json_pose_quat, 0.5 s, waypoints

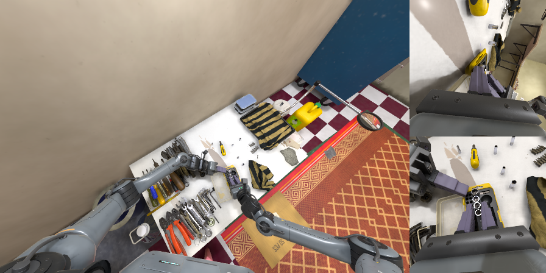R 345 -141 48, 65 29 -70, 41 -91 0, 20. L 390 -84 35, 2 -88 -48, 1 -48 88, 0. Base. Camera 220 8 881, 41 6 -91, 14 -99 0
{"right": {"position": [0.345, -0.141, 0.048], "rotation": [0.081, -0.902, -0.195, -0.378], "gripper": 0.020}, "left": {"position": [0.390, -0.084, 0.035], "rotation": [0.512, 0.859, 0.012, 0.007], "gripper": 0.000}, "base": [0.000, 0.000, 0.000]}

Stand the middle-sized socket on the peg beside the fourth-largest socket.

{"right": {"position": [0.358, -0.149, 0.071], "rotation": [0.080, -0.904, -0.189, -0.375], "gripper": 0.024}, "left": {"position": [0.386, -0.082, 0.027], "rotation": [0.503, 0.864, 0.012, 0.007]}}
